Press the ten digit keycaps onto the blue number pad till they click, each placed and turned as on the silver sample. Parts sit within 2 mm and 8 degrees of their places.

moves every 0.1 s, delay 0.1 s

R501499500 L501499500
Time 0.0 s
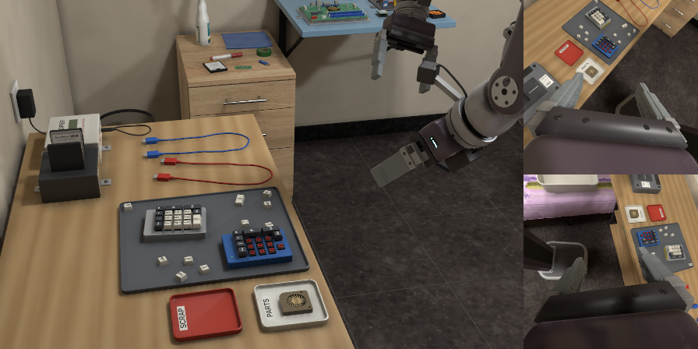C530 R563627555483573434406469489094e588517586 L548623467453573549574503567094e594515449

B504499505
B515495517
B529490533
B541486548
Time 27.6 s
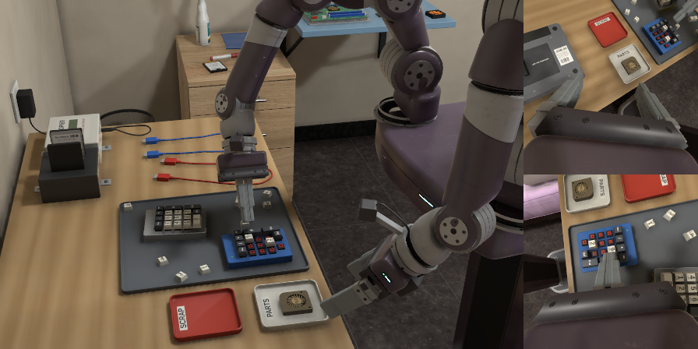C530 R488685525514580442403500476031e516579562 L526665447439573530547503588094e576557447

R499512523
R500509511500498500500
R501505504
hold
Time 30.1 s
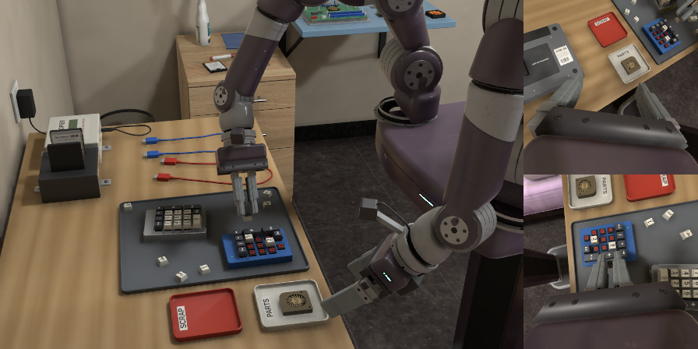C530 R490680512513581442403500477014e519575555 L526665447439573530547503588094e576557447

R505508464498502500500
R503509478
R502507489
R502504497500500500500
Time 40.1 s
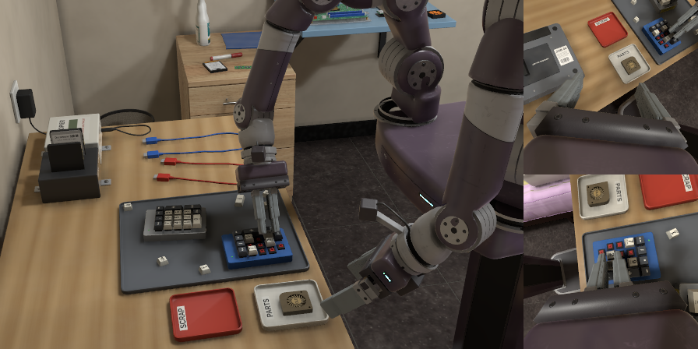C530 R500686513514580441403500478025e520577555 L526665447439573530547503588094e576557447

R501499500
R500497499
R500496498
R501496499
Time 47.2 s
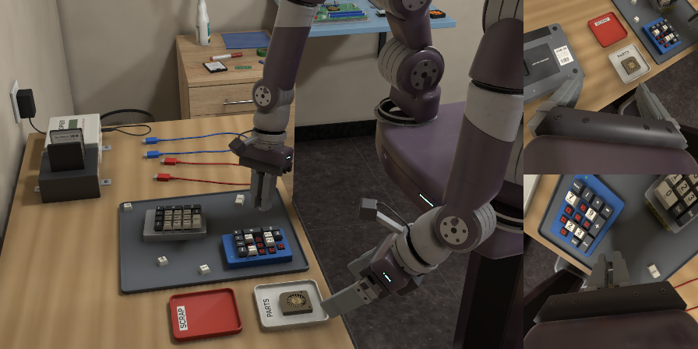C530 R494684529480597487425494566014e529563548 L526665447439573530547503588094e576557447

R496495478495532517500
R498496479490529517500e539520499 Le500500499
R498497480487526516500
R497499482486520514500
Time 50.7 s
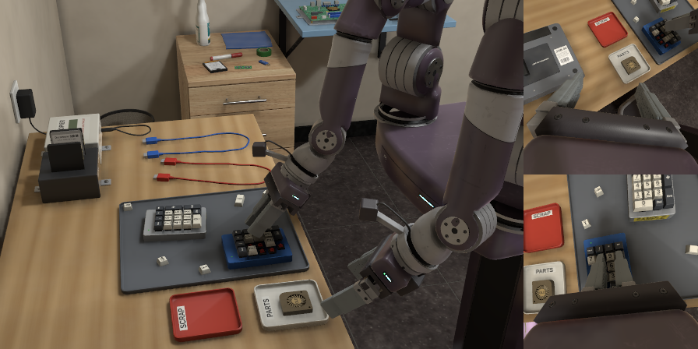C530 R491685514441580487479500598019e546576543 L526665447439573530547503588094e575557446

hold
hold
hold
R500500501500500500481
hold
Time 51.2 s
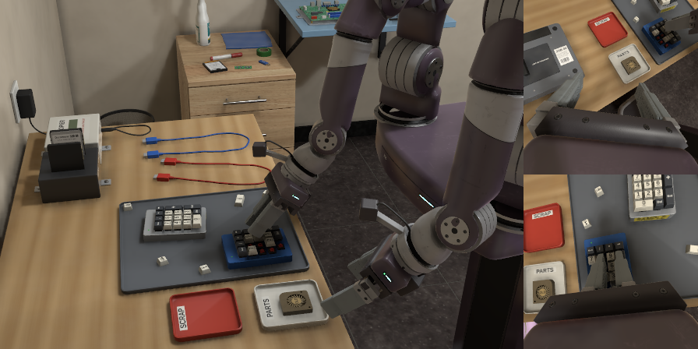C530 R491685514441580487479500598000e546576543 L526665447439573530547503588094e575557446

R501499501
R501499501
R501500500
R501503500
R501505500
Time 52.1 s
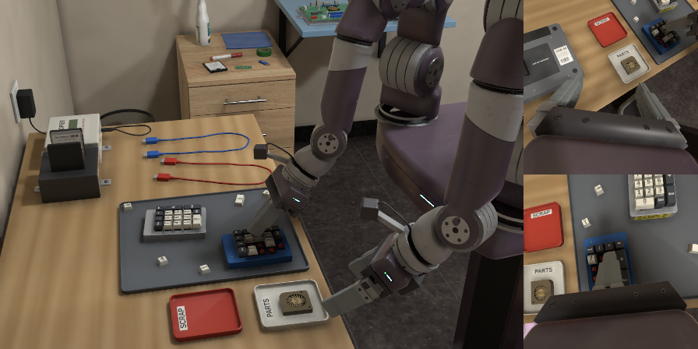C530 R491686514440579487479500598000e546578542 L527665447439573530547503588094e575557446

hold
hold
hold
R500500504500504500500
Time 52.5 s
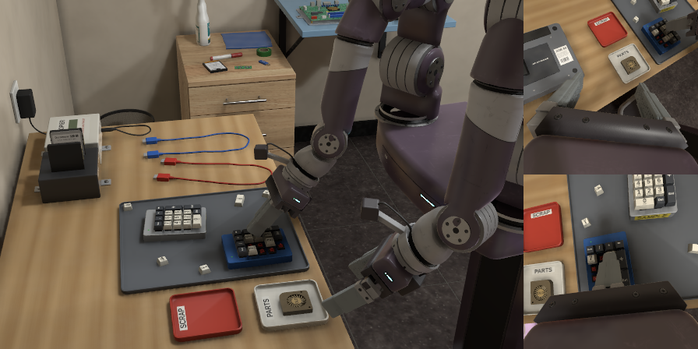C530 R491686514440579487479500598000e546578542 L527665447439573530547503588094e575557446

R499494508499510501500
R497489515497519503500
R495487522496528504531
R495491528496535505500
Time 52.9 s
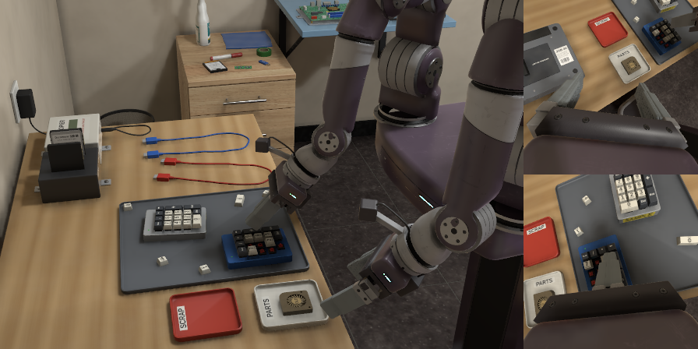C530 R489682521435576504512504599018e547575541 L526665447439573530547503588094e575557446

R495495530497538505500
R495498530498539504500
R495500531498540503500
R496502531499540502500
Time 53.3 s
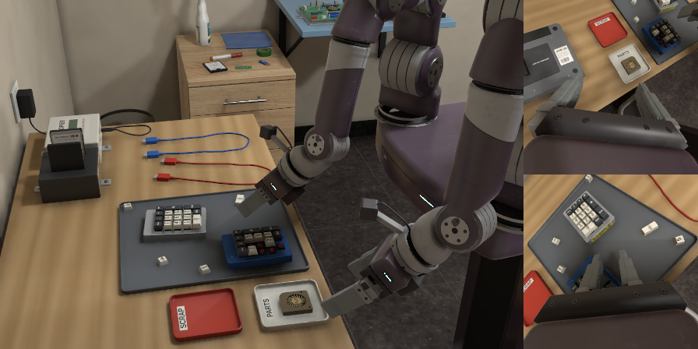C530 R487682534443573537563510577031e542577535 L526665447439573530547503588094e575557446

R496503531499540500500
R496504531498539498500
R496505531498539497500
R496507531498537495500
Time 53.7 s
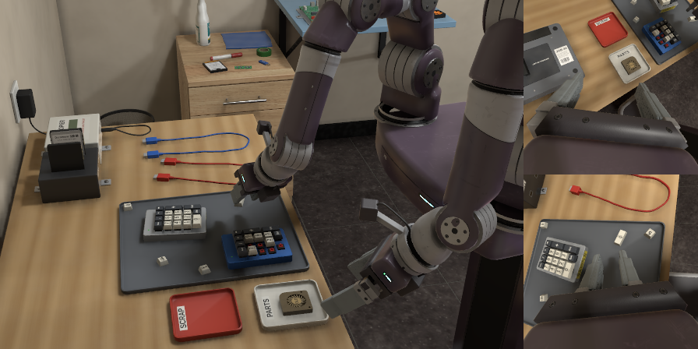C530 R485684545470576558593509536031e530580534 L526665447439573530547503588094e575557446

R496507529497534494500
R496508526497529495500
R497508522497522496500
R498506516498514497500
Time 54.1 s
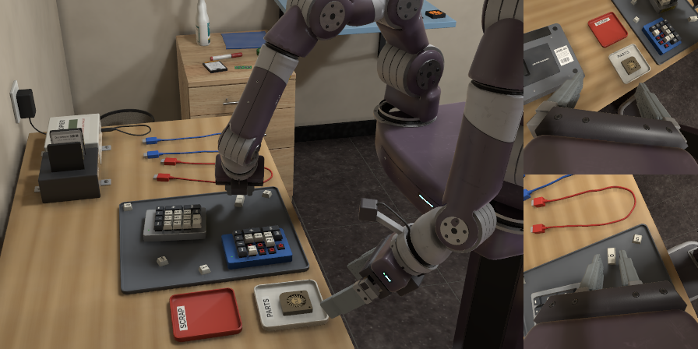C530 R483687555503579561600501494031e518585539 L526665447439573530547503588094e576557446

R500504510499507498500
R500502504
hold
R500499501500500501500
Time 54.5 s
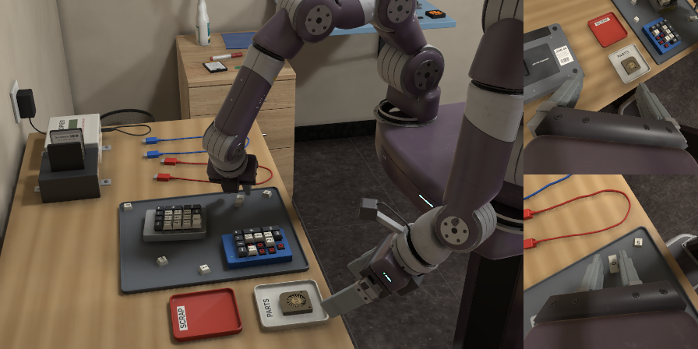C530 R483689558508580560599499487031e516587541 L526665447439573530547503588094e576557446

hold
hold
hold
R502503501500498500491
R502506502500497500500
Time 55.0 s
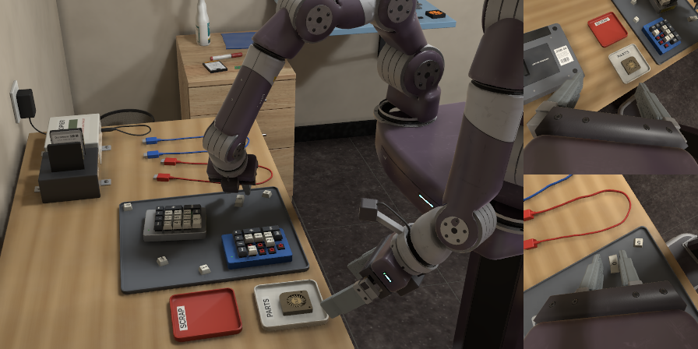C530 R483690558507580560599500489022e516587541 L526665447439573530547503588094e575557446

R502507502
R501507502499499500500
R501505501
R501503501
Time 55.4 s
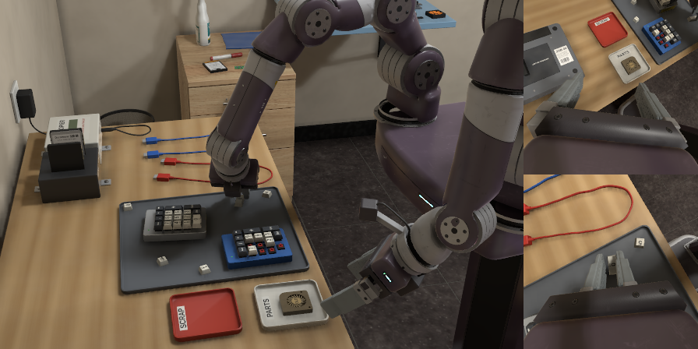C530 R484692558506580560600500490022e515588541 L526665447439573530547503588094e575557446

hold
hold
R501499501500500500489
hold
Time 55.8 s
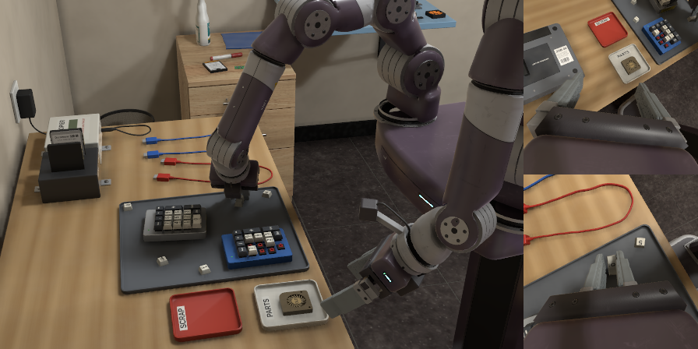C530 R484693559506580560600500490014e515589541 L526665447439573530547503588094e575557446

hold
hold
R501500500500500500496
hold
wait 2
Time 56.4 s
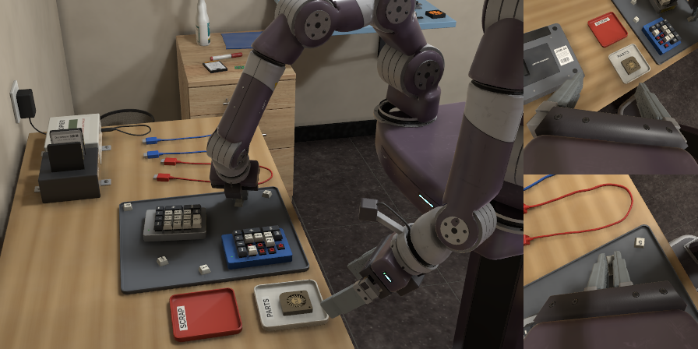C530 R484693558506580560600500490014e515589540 L526665447439573530547503588094e575557446

R501495499499495499500
R502490496497489498500
R503488492495481497500
R504489488493474495500
R504490485493468493500
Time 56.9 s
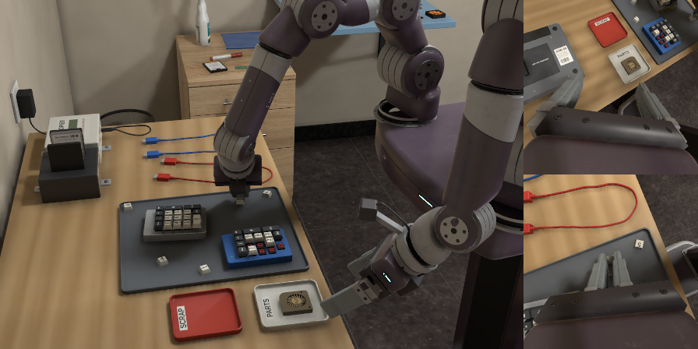C530 R484689556497583556599496511014e521582541 L526665447439573530547502588094e575557446

R504492484493465493500
R504494483493464493500
R505495483494465494500
R506495483494465494500
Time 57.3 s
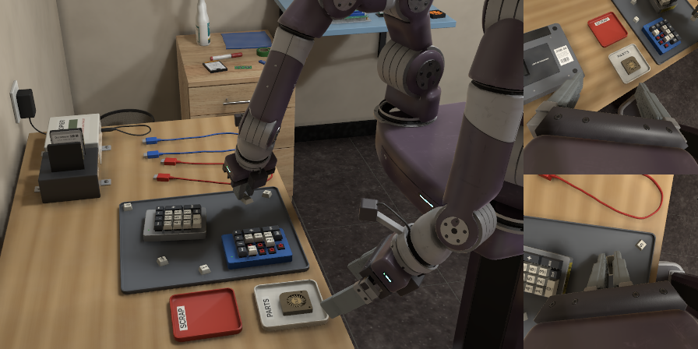C530 R486686548479590539576489565014e528574542 L526665447439573530547502588094e575557446

R506496483495464494500
R506496482495464495500
R506497481495464496500
R507497481495463497500
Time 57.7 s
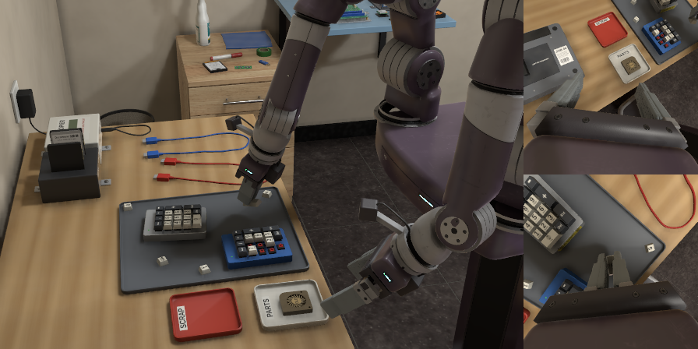C530 R488685541471593522537490592014e533569545 L526665447439573530547502588094e575557446

R507497482496463497500
R508497482496464498500
R508497482495464498500
R509497481495464499500
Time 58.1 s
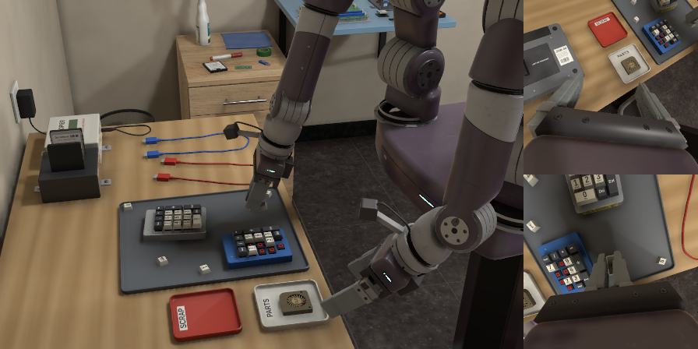C530 R491684532469595500483495598014e536566548 L526665447439573530547502588094e575557446

R509498481495464500500
R509498482494463501500
R509498482493464501500
R510498482493464501500
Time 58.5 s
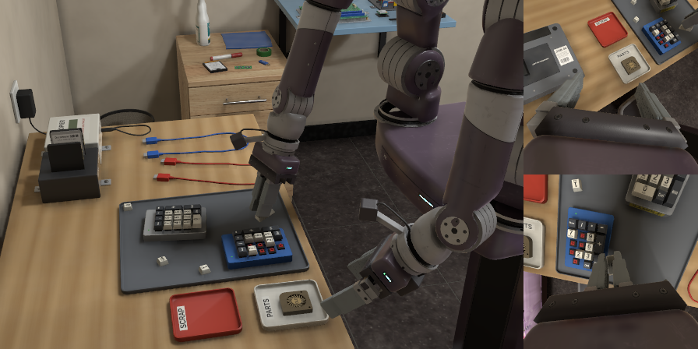C530 R496683523478594474430503571014e536566551 L526665447439573530547503588094e575557446

R510498482492464502500
R511498482491464503500
R510498482490465504500
R511499483489467504500
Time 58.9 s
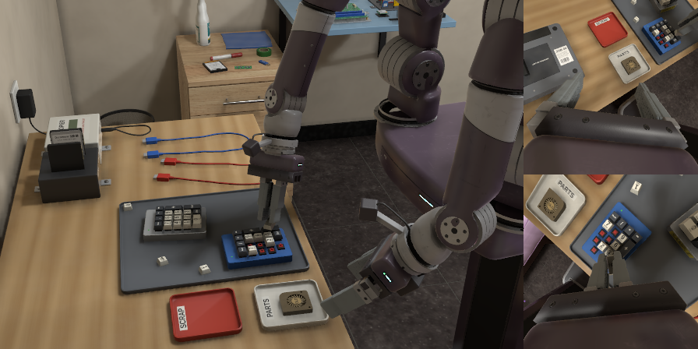C530 R500683516491590457405505531014e534569553 L526665447439573530547503588094e575557446

R510500484489469504500
R509501486490474503500
R507502488491480503500
R505503491494487502500
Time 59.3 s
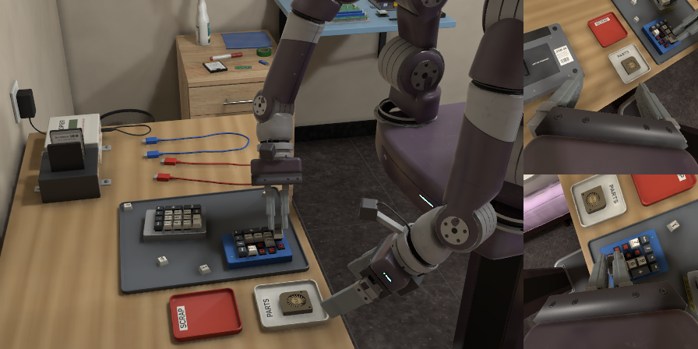C530 R505683509510582443401501485014e530575553 L526665447439573530547503588094e575557446

R503502494496493501500
R502501497
hold
hold
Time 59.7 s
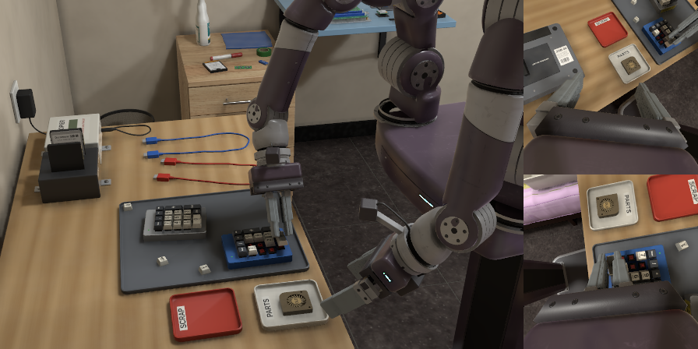C530 R506684507513580441402500479014e529577552 L526665447439573530547503588094e575557446

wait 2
R500501500500501500500
R500503500
R500504500500501500500
R500504500
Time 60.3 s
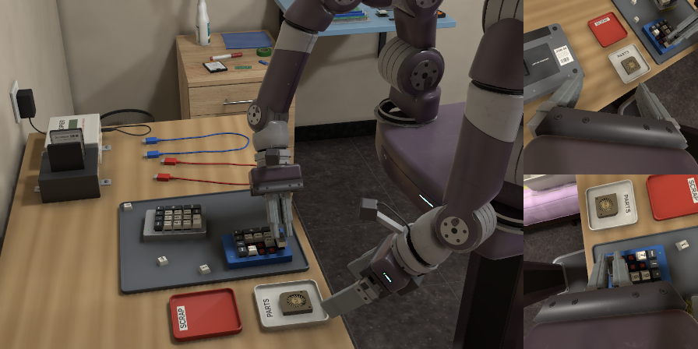C530 R505685507512580441402500480014e528578552 L526665447439573530547503588094e575557446

R500503500
R501502500
R501501501
R501500501500500501510
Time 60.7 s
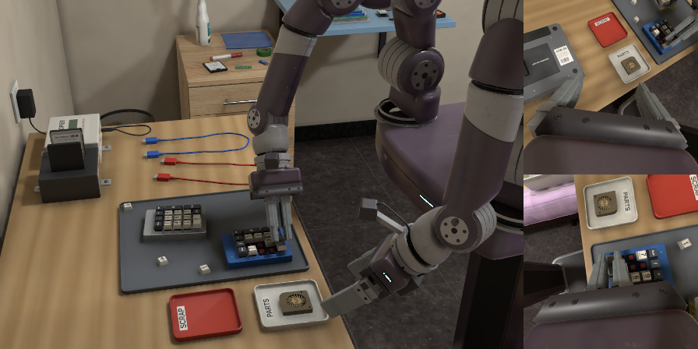C530 R505687507512580441402500480014e528579552 L526665447439573530547503588094e575557446

R501499500500500500505
R501499500
hold
hold
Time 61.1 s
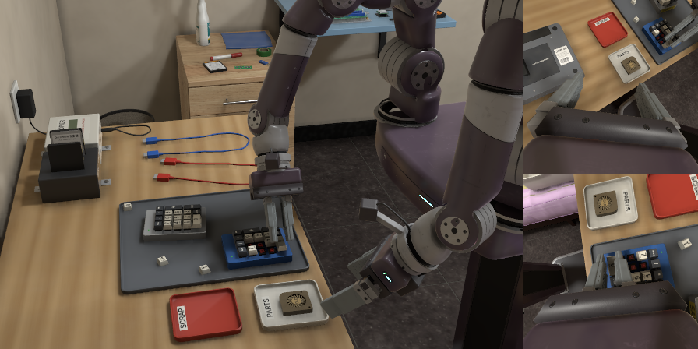C530 R505687506512580441402500480019e528579552 L526665447439573530547503588094e575557446

R501497500
R501495499
hold
hold
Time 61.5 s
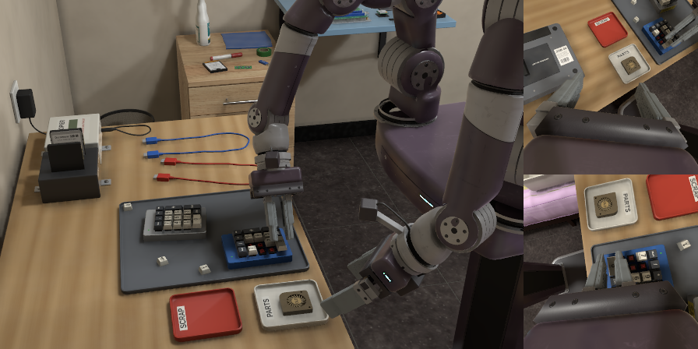C530 R506686506512580441402500480019e528578552 L526665447439573530547503588094e575557446

hold
R500499500500500500481
hold
hold
hold
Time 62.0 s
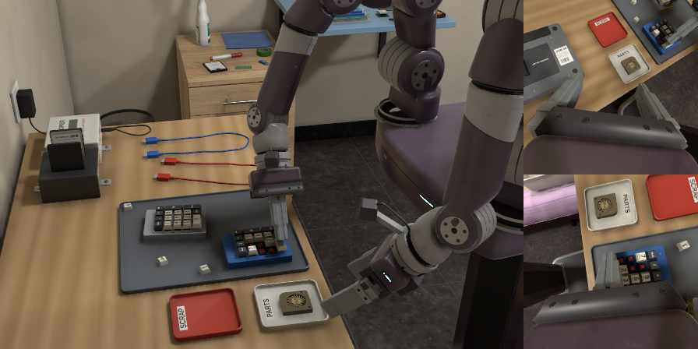C530 R505686506512580441402500480000e528578552 L526665447439573530547503588094e575557446

R501501501
R501503500
R501504500
R500505500
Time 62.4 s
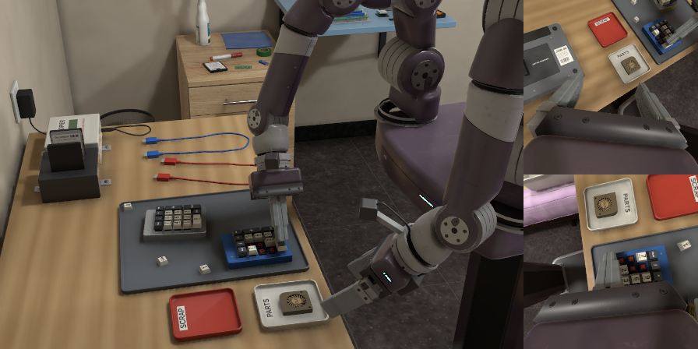C530 R505686506512580441402500480000e528578552 L526665447439573530547503588094e575557446

R500507500
R500508500
hold
hold
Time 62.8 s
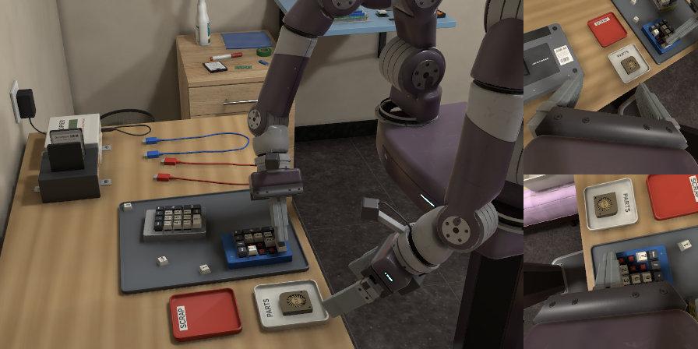C530 R506687506512579440402500480000e528579552 L527665447439573530547503588094e575557446

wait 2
R500499505501502501500
R499492514501505501500
R496487533501510500500
R493487552500516500531
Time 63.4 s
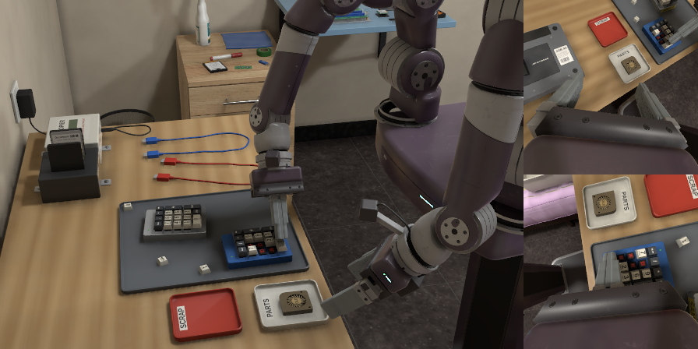C530 R505685510509580440401500485000e530575556 L526665447439573530547502588094e575557446

R492493565500520500500
R492501570501521500500e504495537
R492507570501521500500e500500537
R492510565501519500500e499505536
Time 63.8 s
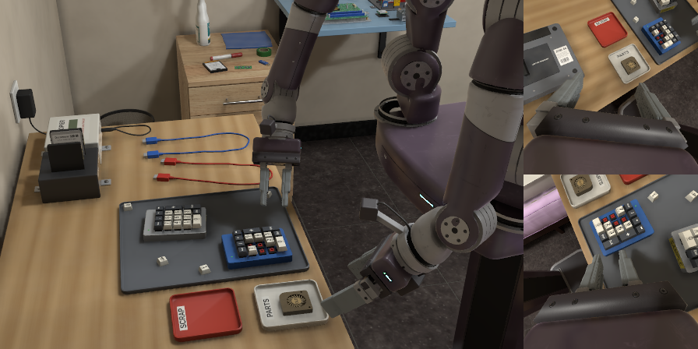C530 R500683541489579440402500518031e533573572 L526665447439573530547503588094e575557446

R493512555501515500500
R495511544501511500500
R498509529501507499500
R499506516
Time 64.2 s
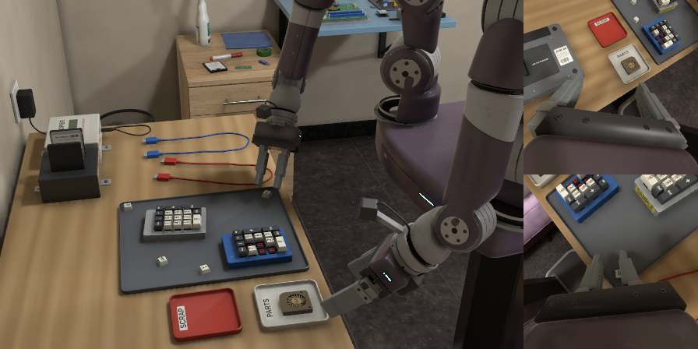C530 R498687558479579442406500534031e532577583 L526665447439573530547503588094e575557446

R499503507501501500500
hold
hold
hold
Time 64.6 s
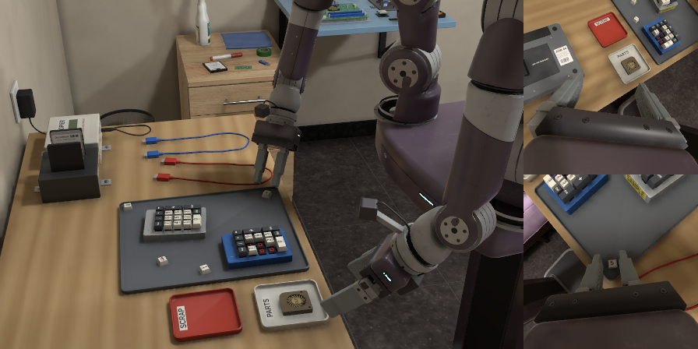C530 R497688561479580443406500535031e532577584 L526665447439573530547503588094e575557446

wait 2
R501503499501501500491
R500507498
R500508498
R500508499
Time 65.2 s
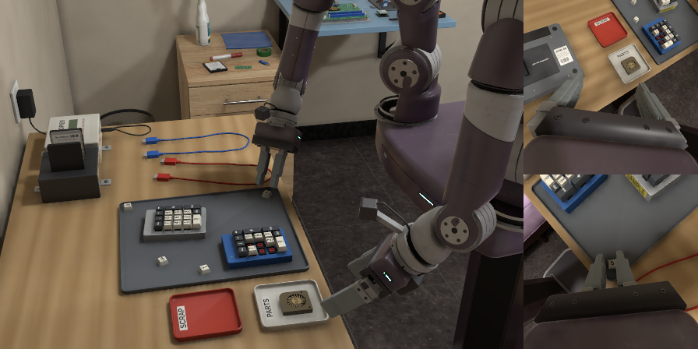C530 R497691560478580444407500536022e531579584 L526665447439573530547503588094e575557446

R500506500500501500500
R501503500
R501501500
hold
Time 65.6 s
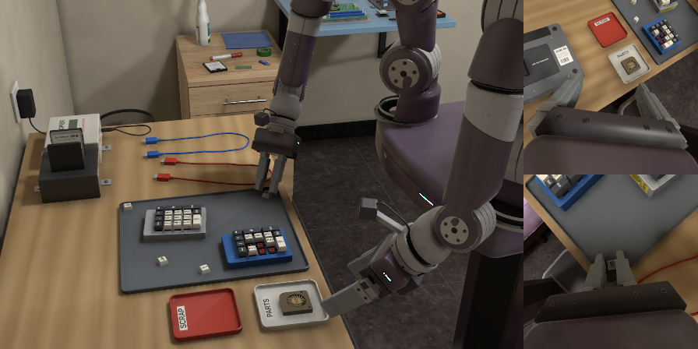C530 R497693560478580444407500537022e530581584 L526665447439573530547503588094e575557446

hold
R500499500500500500489
hold
hold
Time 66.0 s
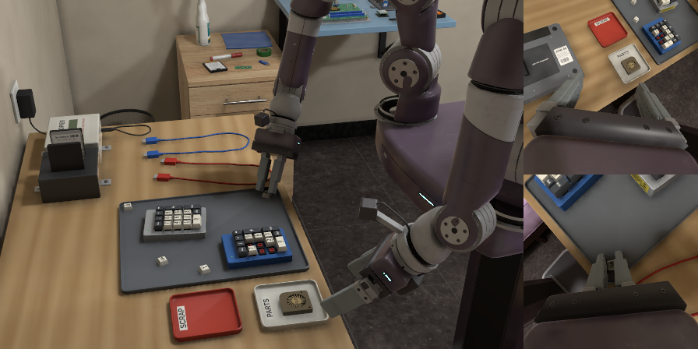C530 R497693560478580444407500537014e530581584 L526665447439573530547503588094e575557446

hold
hold
R501499501500500501496
hold
hold
